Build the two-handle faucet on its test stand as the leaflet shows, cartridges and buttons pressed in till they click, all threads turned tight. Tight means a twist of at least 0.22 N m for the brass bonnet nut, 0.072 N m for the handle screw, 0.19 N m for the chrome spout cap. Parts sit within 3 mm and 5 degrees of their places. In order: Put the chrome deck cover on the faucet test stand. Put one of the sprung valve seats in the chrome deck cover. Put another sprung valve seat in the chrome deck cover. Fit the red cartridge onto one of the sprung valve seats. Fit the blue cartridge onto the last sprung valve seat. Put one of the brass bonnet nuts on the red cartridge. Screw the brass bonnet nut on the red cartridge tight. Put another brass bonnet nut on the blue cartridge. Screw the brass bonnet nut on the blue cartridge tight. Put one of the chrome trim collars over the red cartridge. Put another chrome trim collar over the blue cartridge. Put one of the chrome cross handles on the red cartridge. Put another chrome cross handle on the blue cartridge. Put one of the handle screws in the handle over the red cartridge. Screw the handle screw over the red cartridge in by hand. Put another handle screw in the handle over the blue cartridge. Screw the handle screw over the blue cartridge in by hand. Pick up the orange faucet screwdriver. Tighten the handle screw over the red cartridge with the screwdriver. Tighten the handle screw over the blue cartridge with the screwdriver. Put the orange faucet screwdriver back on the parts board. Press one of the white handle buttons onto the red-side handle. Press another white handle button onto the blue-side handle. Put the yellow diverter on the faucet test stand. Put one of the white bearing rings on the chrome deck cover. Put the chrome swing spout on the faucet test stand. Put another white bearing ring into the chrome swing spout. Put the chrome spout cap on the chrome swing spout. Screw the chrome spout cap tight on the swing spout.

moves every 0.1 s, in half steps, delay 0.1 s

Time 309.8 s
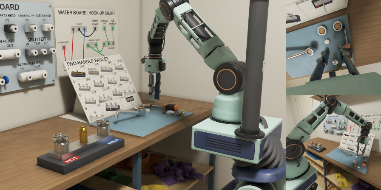C512 R508588681500600500557500582035e524485602

R479524494
hold
R500500500
hold
R500504500
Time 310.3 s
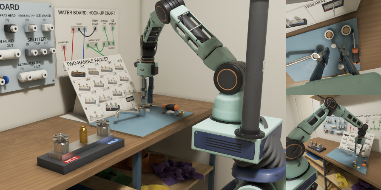C512 R502593679500600500556500583035e521487602

R502518500
R504534501
R502540500
R500536500e487516504
R500522500
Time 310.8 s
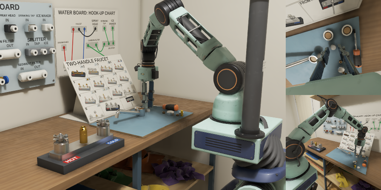C512 R502599679500600499556500583035e521489604

hold
hold
R500500500502500500465
hold
hold
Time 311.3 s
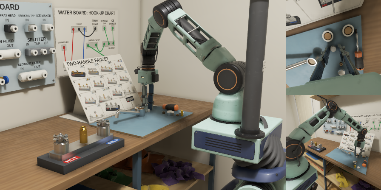C512 R502602679500600500556500583034e519491604

hold
hold
hold
hold
hold
R498474498
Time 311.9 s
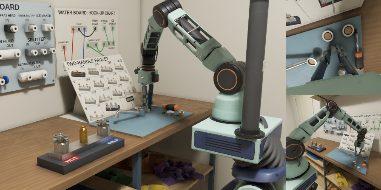C512 R502602679500600500556500583022e519491603

R497448493
R487430471
R477432447
R465452425
R459474411
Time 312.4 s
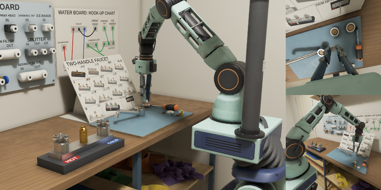C512 R498587671499600501556500583022e522482596

R456486403
R458488403e499472435
R456488403
R456490403
R458488403
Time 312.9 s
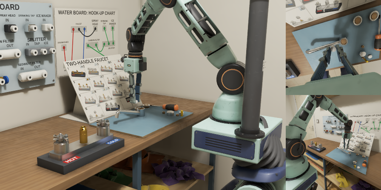C512 R486583645500600501556500583022e523473577

R456488403
R456488403
R456490405
R456488403e506492452
R457488401
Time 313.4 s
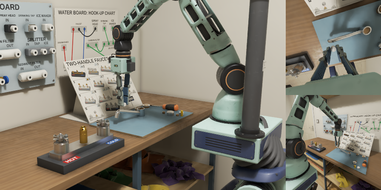C512 R474580619500600501556500583022e526468563

R456488403
R456488405
R456488405
R456490403
R457490401
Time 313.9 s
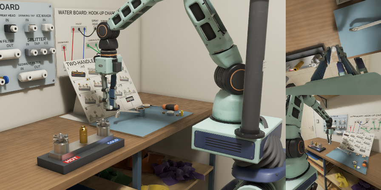C512 R462577592500600500556500583022e528466552

R456488403e493508460
R458488405
R456488403
R456488405
R456490405
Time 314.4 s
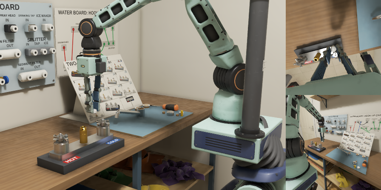C512 R450573565500600500556500583022e527468542

R456490403
R458490403
R456490403
R456490403e475532459
R456492403
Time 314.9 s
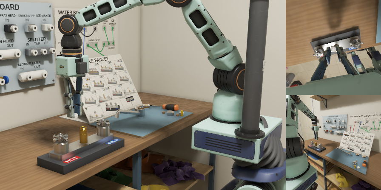C512 R438570539500600500556500583022e522474532

R459498410
R471520436
R484540463
R493530484
hold
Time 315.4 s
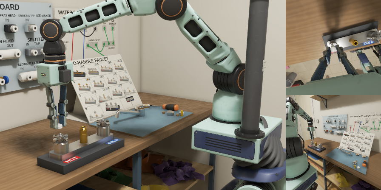C512 R430575521500600500556500583022e515483524

hold
hold
hold
R502500498
R507502495
R507502493500498498500
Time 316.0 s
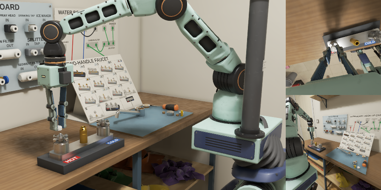C512 R430575521500600500556500583022e515483524

R507500495
R505502497
R505502497
hold
R502504498
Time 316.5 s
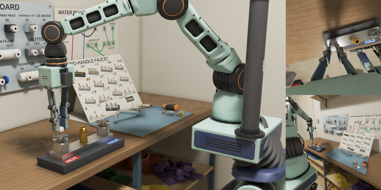C512 R432575519501600500555500583022e516483523

R502506500
R500510500
R500510500
R500510500
R500508500
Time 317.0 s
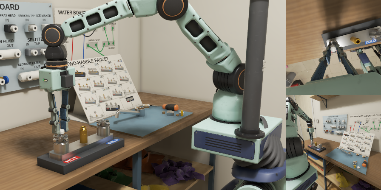C512 R432577519501600500555500583022e516483523

R500510500
R500510500
R500510502
R500512502
R500516502
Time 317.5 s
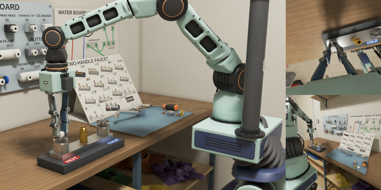C512 R432579519500600500555500584022e515483523

hold
R498502500
hold
R500502502
hold
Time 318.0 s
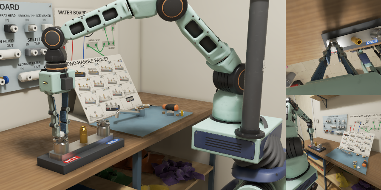C512 R432579519501600500555500583022e515484523

hold
hold
R500498502
R500494502
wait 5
R500500500
hold
hold
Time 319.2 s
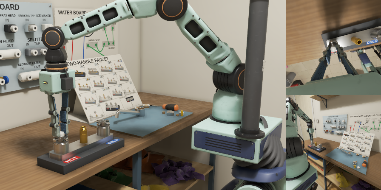C512 R432579519501600500555500583022e515483523

hold
R500500500500500500511
hold
hold
R502500500
hold
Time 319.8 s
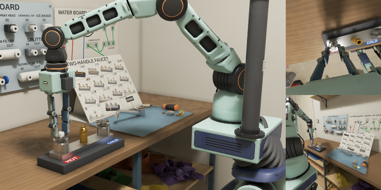C512 R432579519501600500555500583033e515483523

hold
R500468502
R505440509500502500500
R524438535500510500503
R546462561500516500500
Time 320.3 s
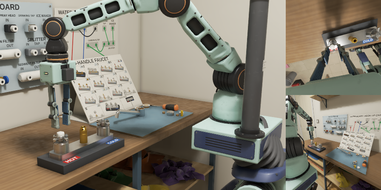C512 R433571521500600500556500583034e517481524

R559486581500520500500
R564504586500522500500
R566512589502522498500
R567512591502524498500e540470525
R566512589500524498500e538474525
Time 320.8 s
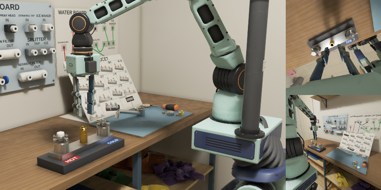C512 R450569543500600500571500570037e530469533

R564512586500522498500
R566512589502522498500
R566512589502522500500
R566512589500522500500
R564512588500522498500
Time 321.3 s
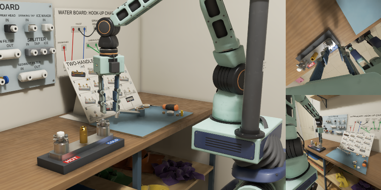C512 R468573567499600499585501553037e540462542

R564512588502522498500
R564512586502522498500
R566512587500522498500e513494521
R565514591500524500500e507496519
R566514589502524500500
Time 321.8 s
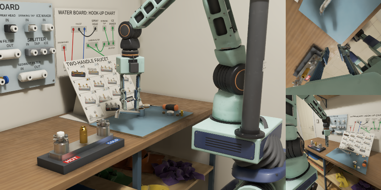C512 R486577592500600499594500534037e546459550

R566512589502522498500
R564512588502522498500
R563514590502522498500
R566514589500522498500
R566512589500522500500
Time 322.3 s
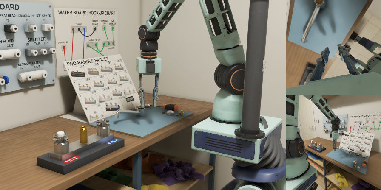C512 R504580616500600500599500513037e545459557

R565512591502522500500e466514533
R564512588502522498500
R564514586502524498500
R565514591502524500500
R566514589502522500500
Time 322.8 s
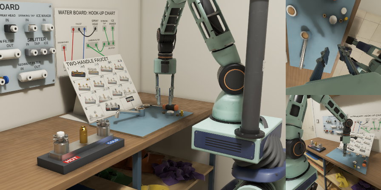C512 R522584640500600500600500491037e536463568

R564514586502522498500
R566514587502522498500
R562514584500520500500e484536570
R547524565502516500500
R531532544502512500500
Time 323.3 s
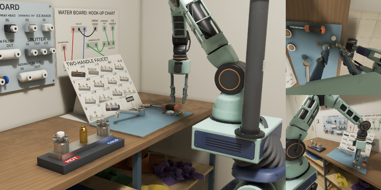C512 R539588664500600499596500471037e530472587

R515522521
hold
hold
hold
R498520500
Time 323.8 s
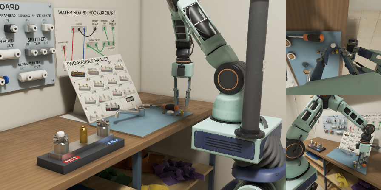C512 R542592668500600500595500468037e529476594

R498540502500502498500
R498548502
R500540500500500500500
R502524500
hold
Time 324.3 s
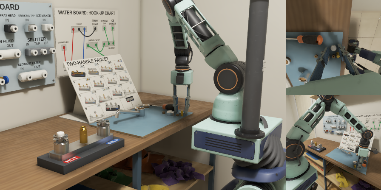C512 R542601668500600500594500467037e527480598

hold
R500500500500500500464
R500500500
hold
hold
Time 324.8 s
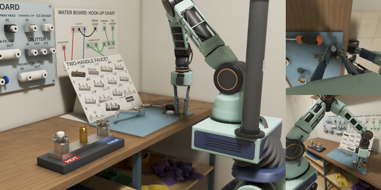C512 R542602668500600500595500467022e527480599

hold
hold
hold
hold
R498474498
R494448491500498500500
